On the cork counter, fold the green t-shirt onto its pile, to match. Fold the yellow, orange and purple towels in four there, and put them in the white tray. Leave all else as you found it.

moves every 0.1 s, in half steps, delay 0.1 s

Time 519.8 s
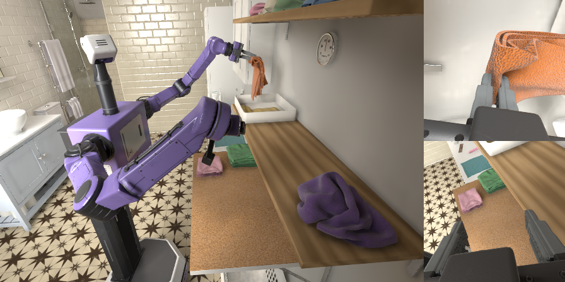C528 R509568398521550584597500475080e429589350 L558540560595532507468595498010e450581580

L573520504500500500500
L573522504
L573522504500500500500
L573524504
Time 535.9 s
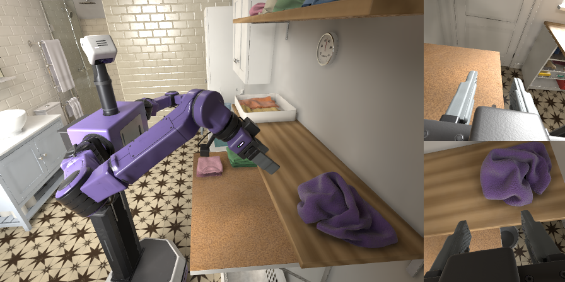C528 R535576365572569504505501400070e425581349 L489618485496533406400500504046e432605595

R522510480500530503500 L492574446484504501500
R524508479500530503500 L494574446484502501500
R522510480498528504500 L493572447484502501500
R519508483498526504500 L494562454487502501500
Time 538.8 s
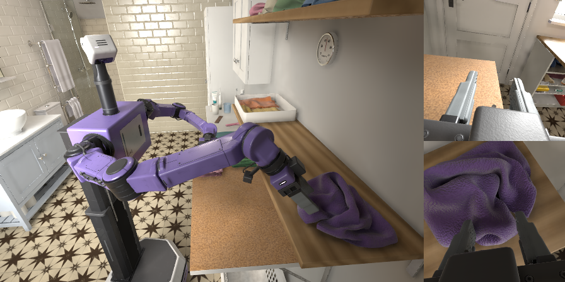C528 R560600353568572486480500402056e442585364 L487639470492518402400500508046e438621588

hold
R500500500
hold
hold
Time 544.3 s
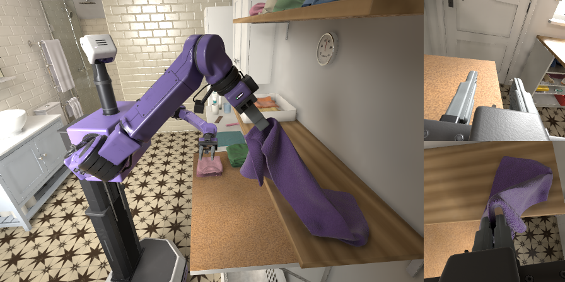C528 R527554376562578508518496402007e432567360 L487639470492518402400500508046e438621588

R456480537497474508500
R454480539497474508500
R454484539495476507500
R455486540494476505500
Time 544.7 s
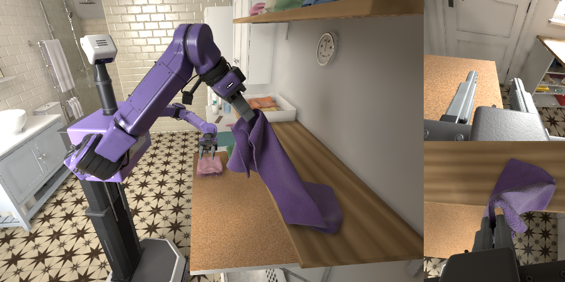C528 R520551383556581515534494406007e430565360 L487639470492518402400500508046e438621588

R460496542493476504500
R462502542491476505500
R462506542488476505500e497502497
R462508542488476505500e497500497
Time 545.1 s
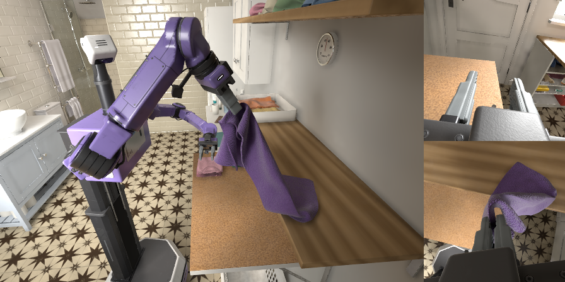C528 R512550390552583519547491412007e429564359 L487639470492518402400500508046e438621588

R461508540488476505500e497502497
R461508540488478505500
R461506540490478504500
R464508541489476502500
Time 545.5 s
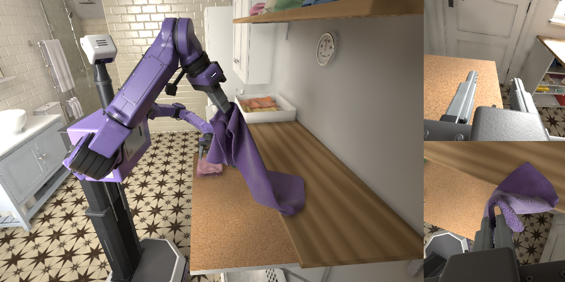C528 R505551397547586519558486420007e428564359 L487639470492518402400500508046e438621588

R464508541487476504500
R464508541488476505500
R461508540488478505500
R463508539490478504500
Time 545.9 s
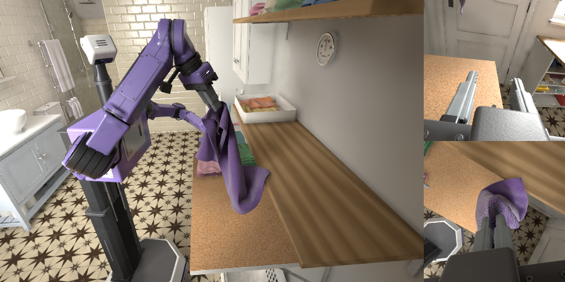C528 R499553405543588519569482430007e427563359 L487639470492518402400500508046e438621588

R467506535490480504500e503498503
R475504526491484502500
R485502516
R494502505499496501500
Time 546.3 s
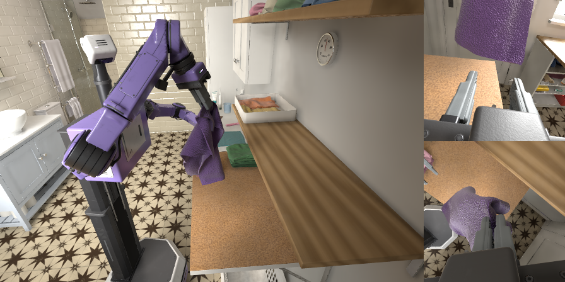C528 R493554410539590518577479440007e427562359 L487639470492518402400500508046e438620588

R499500501
R500500500500498500500
hold
hold
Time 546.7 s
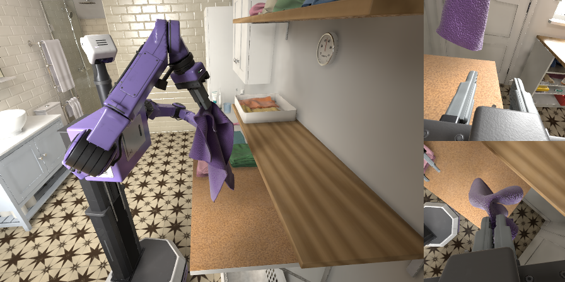C528 R493554411539590519578479441007e427562359 L487639470492518402400500508046e438621588

hold
hold
hold
hold
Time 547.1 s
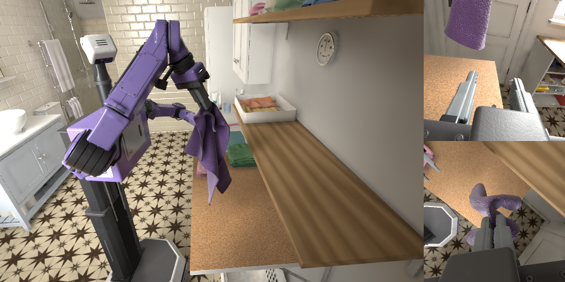C528 R493554411539590519578479441007e427562359 L487639470492518402400500508046e438620588

hold
hold
hold
hold
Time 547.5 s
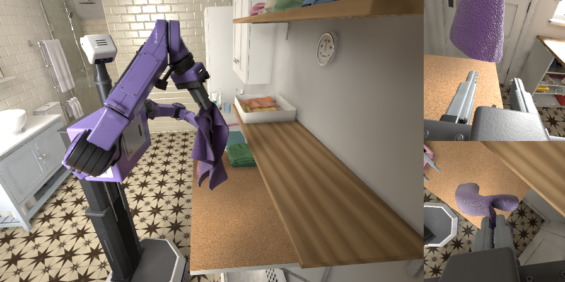C528 R493554411539590519578479441007e427562359 L487639470492518402400500508046e438620588

hold
hold
hold
hold
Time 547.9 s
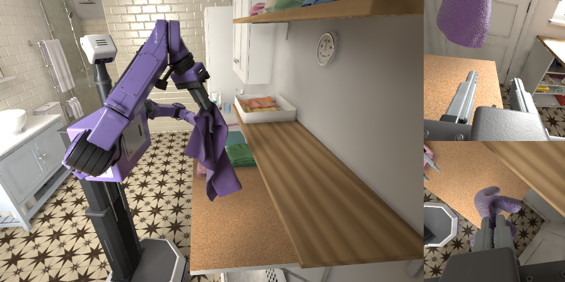C528 R493554411539590519578479441007e427562359 L487639470492518402400500508046e438620588

hold
hold
hold
hold
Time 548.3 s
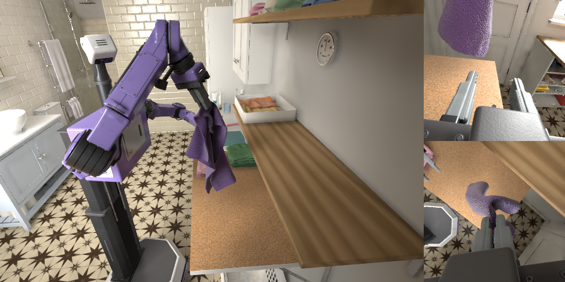C528 R493554411539590519578479441007e427562359 L487639470492518402400500508046e438620588

hold
hold
hold
hold
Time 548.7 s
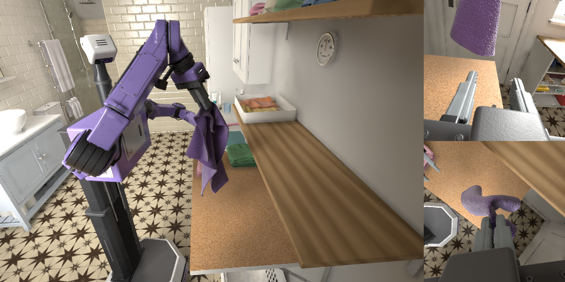C528 R493554411539590519578479441007e427562359 L487639470492518402400500508046e438620588

hold
hold
hold
hold
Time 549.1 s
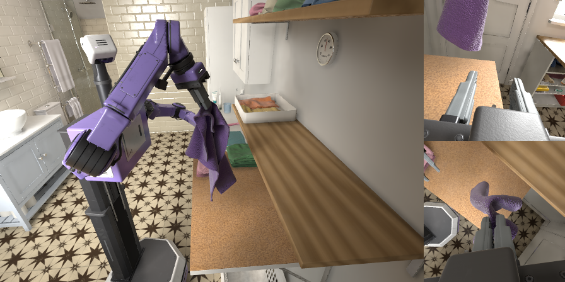C528 R493554411539590519578479441007e427562359 L487639470492518402400500508046e438620588

hold
hold
hold
hold
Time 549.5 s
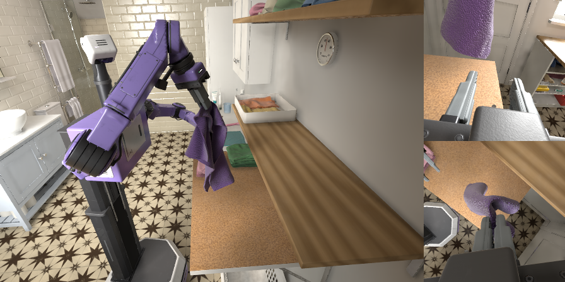C528 R493554411539590519578479441007e427562359 L487639470492518402400500508046e438620588

hold
hold
hold
hold
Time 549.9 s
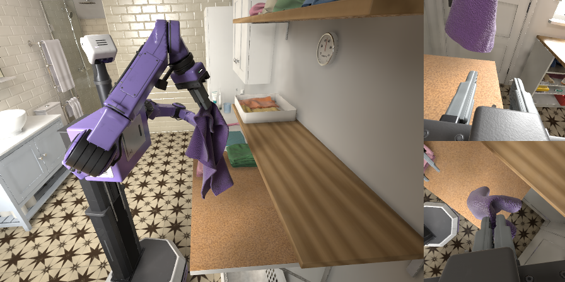C528 R493554411539590519578479441007e427562359 L487639470492518402400500508046e438620588

hold
hold
hold
hold
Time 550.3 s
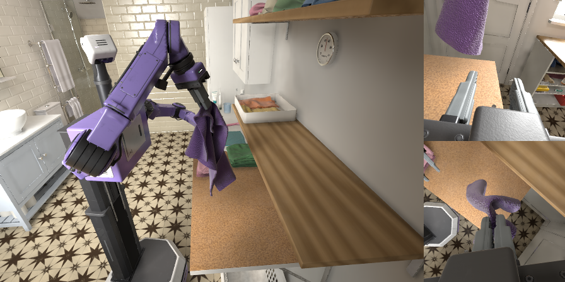C528 R493554411539590519578479441007e427562359 L487639470492518402400500508046e438620588

hold
hold
hold
hold
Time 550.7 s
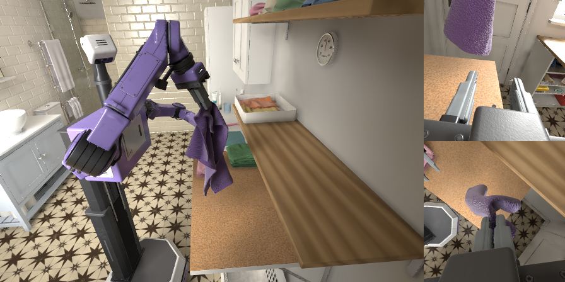C528 R493554411539590519578479441007e427562359 L487639470492518402400500508046e438620588

hold
hold
hold
hold
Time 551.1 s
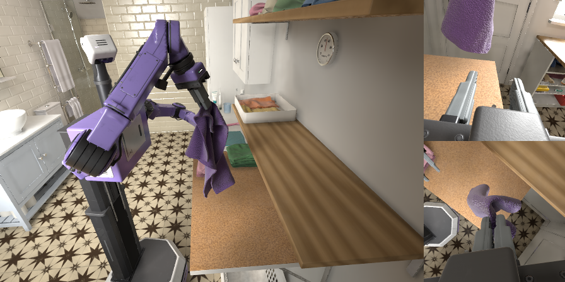C528 R493554411539590519578479441007e427562359 L487639470492518402400500508046e438620588

hold
hold
hold
hold
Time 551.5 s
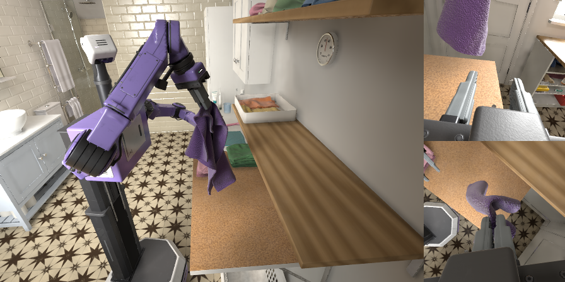C528 R493554411539590519578479441007e427562359 L487639470492518402400500508046e438620588

hold
hold
hold
hold
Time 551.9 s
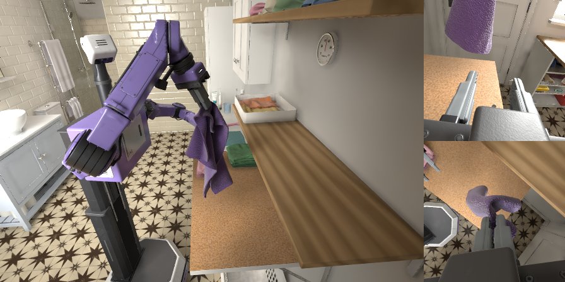C528 R493554411539590519578479441007e427562359 L487639470492518402400500508046e438620588

hold
hold
hold
hold
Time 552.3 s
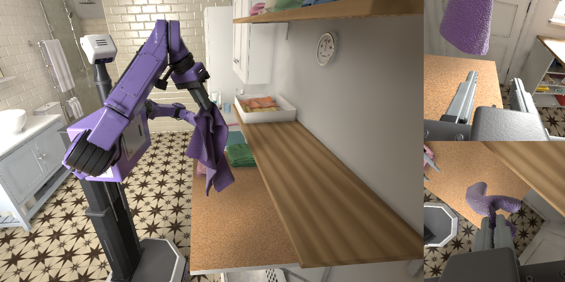C528 R493554411539590519578479441007e427562359 L487639470492518402400500508046e438620588

hold
hold
hold
hold
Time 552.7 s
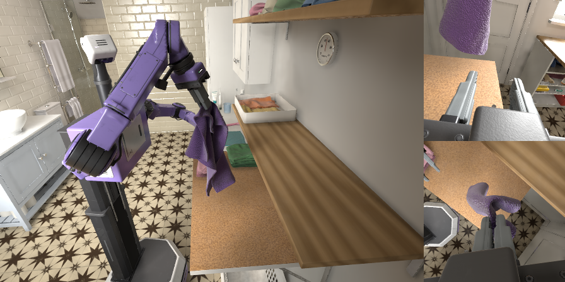C528 R493554411539590519578479441007e427562359 L487639470492518402400500508046e438620588

hold
hold
hold
hold
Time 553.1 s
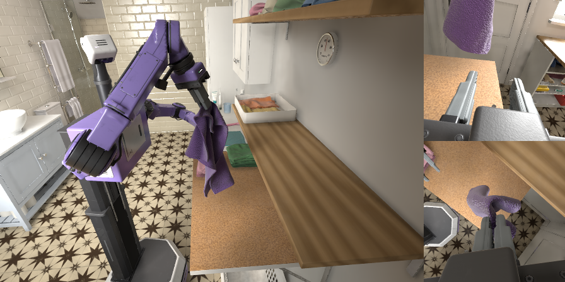C528 R493554411539590519578479441007e427562359 L487639470492518402400500508046e438620588

hold
hold
hold
hold
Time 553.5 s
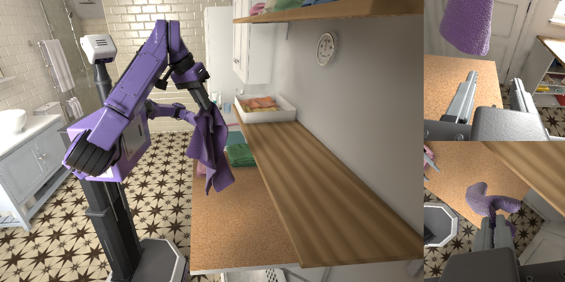C528 R493554411539590519578479441007e427562359 L487639470492518402400500508046e438620588

hold
hold
hold
hold
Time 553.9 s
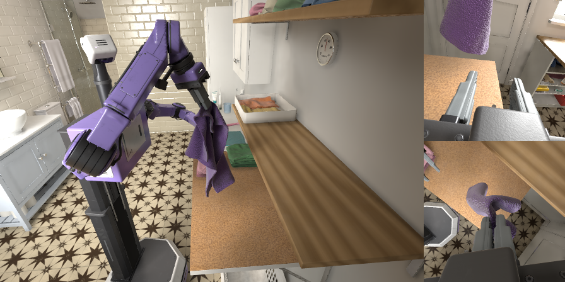C528 R493554411539590519578479441007e427562359 L487639470492518402400500508046e438620588

hold
hold
hold
hold
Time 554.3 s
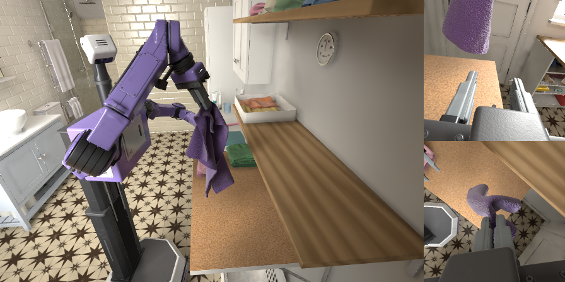C528 R493554411539590519578479441007e427562359 L487639470492518402400500508046e438620588

hold
hold
hold
hold
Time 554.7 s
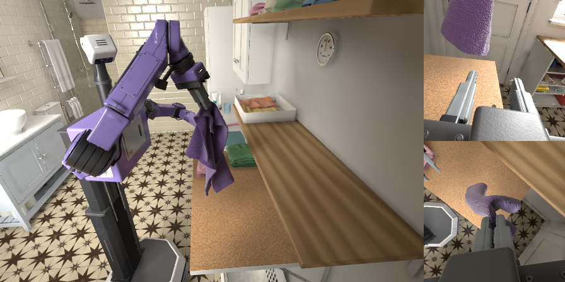C528 R493554411539590519578479441007e427562359 L487639470492518402400500508046e438620588

hold
hold
hold
hold
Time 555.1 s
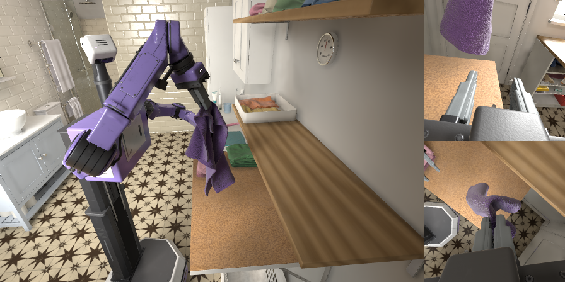C528 R493554411539590519578479441007e427562359 L487639470492518402400500508046e438620588

hold
hold
hold
hold
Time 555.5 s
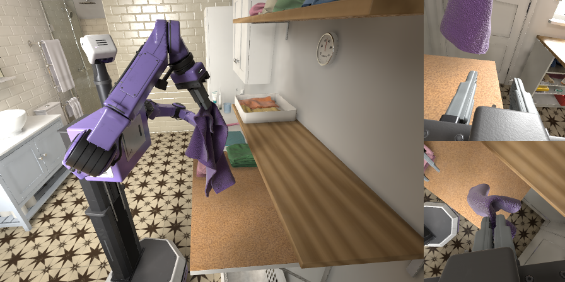C528 R493554411539590519578479441007e427562359 L487639470492518402400500508046e438620588

hold
hold
hold
hold
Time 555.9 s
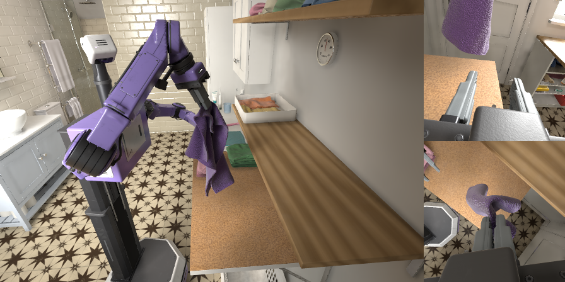C528 R493554411539590519578479441007e427562359 L487639470492518402400500508046e438620588

hold
hold
hold
hold
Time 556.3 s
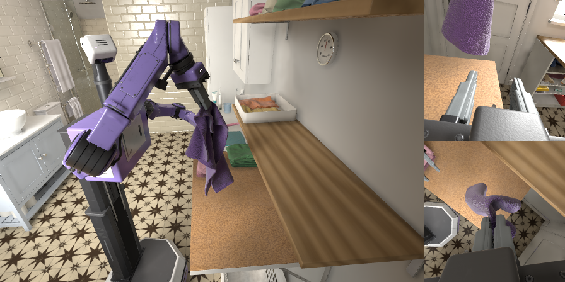C528 R493554411539590519578479441007e427562359 L487639470492518402400500508046e438620588

hold
hold
hold
hold
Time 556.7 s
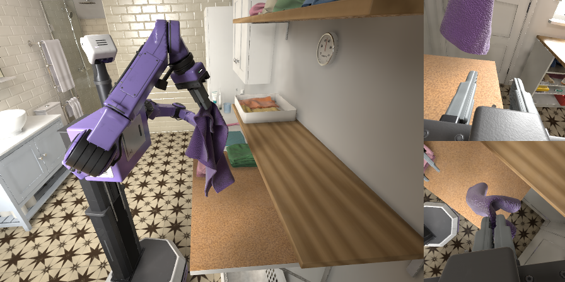C528 R493554411539590519578479441007e427562359 L487639470492518402400500508046e438620588

hold
hold
hold
hold
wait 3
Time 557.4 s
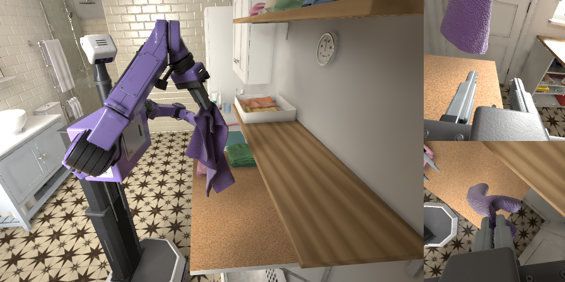C528 R493554411539590519578479441007e427562359 L487639470492518402400500508046e438620588

hold
hold
hold
hold
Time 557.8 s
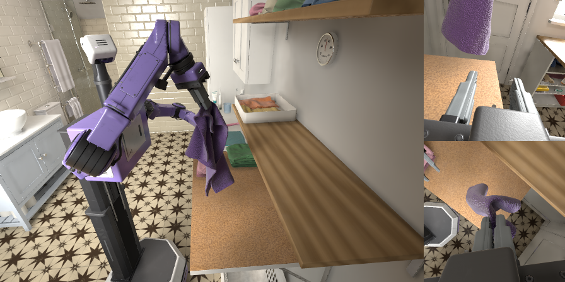C528 R493554411539590519578479441007e427562359 L487639470492518402400500508046e438620588

hold
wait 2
R499496501499492499500
R498494504494484497500
R497492506489474494500
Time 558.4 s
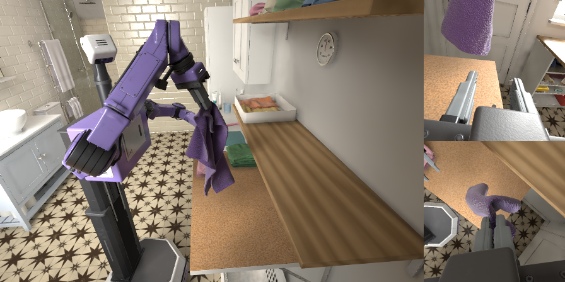C528 R493554411539590519579478443007e427562359 L487639470492518402400500508046e438620588

R498492507485468492500
R497490508483464491500
R498490510483464491500
R498490510485464489500
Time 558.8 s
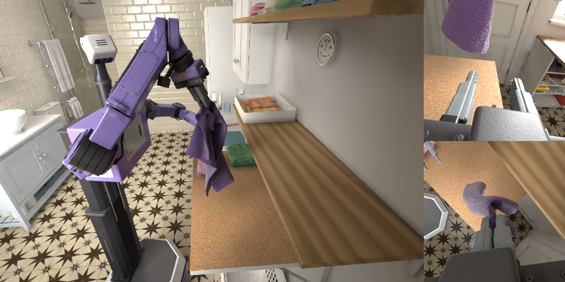C528 R493553412539590519587470461007e429562360 L487639470492518402400500508046e438620588

R497490508483464491500
R497490508483462491500
R497490508483462491500
R498490510483462491500e500494506
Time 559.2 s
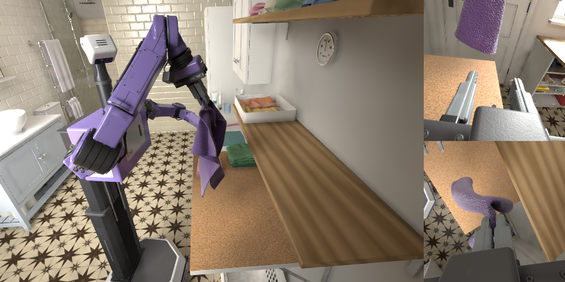C528 R492551414540590519591463481007e430562361 L487639470492518402400500508046e438620588

R498490510483464491500e496490504
R497488508485464489500e497490506
R497488508485464489500e498494504
R497488508486464491500e498494504
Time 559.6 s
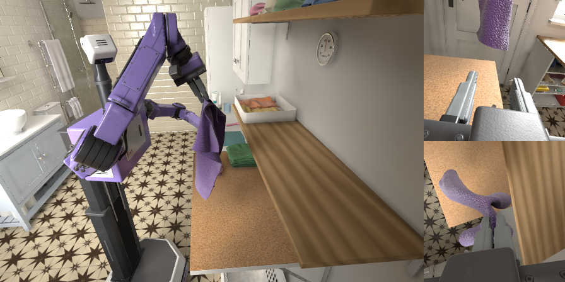C528 R492549415541589519589456509007e430561362 L487639470492518402400500508046e438621588

R498490507483464491500
R498492507483464491500
R497492508482464489500
R497492508482464489500e500496503
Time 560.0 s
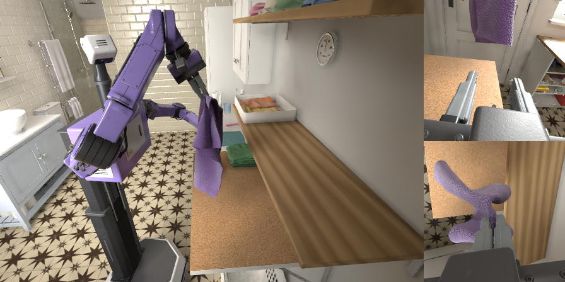C528 R491547417542588520582453533007e430561363 L487639470492518402400500508046e438621588

R497492508481466488500e498494504
R497492508481466488500e496494501
R497492508481466488500e499496501
R497492508481464488500e501498501
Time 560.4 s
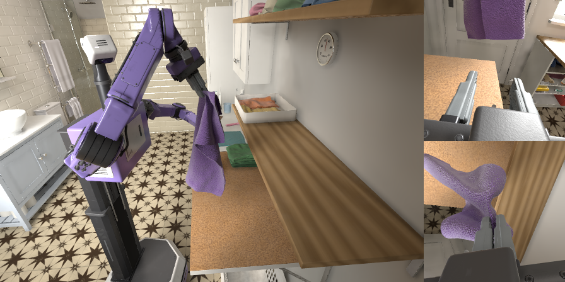C528 R491546418544588519569453555007e430559364 L487639470492518402400500508046e438621588

R498492507482464486500e504502502
R498492507482466486500e501502501
R498492507482466489500e499498501
R497492508482466489500e500498503
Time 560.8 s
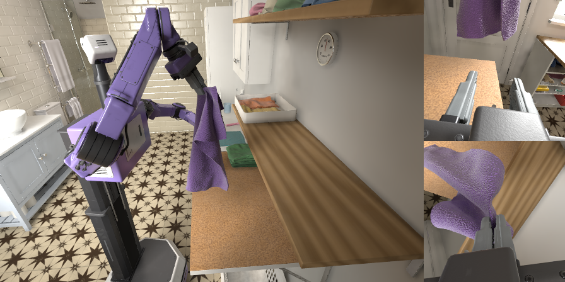C528 R491545420547586519552455573007e430559364 L487639470492518402400500508046e438621588

R497492508481466488500e500498500
R497492508482466486500e499498499
R497492508481466488500
R497492508482464489500
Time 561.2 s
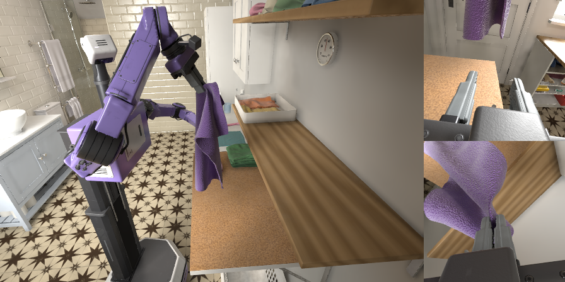C528 R490543421549585520532461587007e430559364 L487639470492518402400500508046e438620588

R497492508481464488500
R498492507481466488500e500500503
R498494507479466489500e499498501
R495492507479468489500
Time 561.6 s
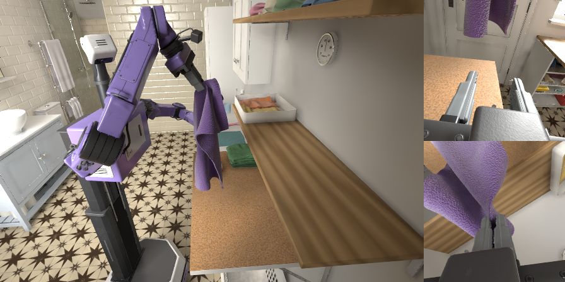C528 R490542422551583520510471595007e431559365 L487639470492518402400500508046e438621588

R495494507478466488500
R497494508478466488500e500496503
R498494507478466490500
R498492507478468490500e494492503
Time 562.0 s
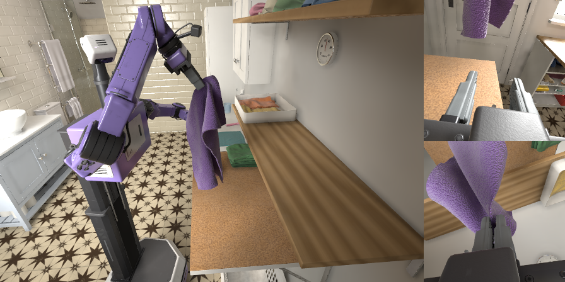C528 R489541423553582520491482598007e431559365 L487639470492518402400500508046e438620588

R497492506479468489500e497496503
R495492507478468488500e499498501
R495492507478466488500e504502504
R498494507478466488500e503500503
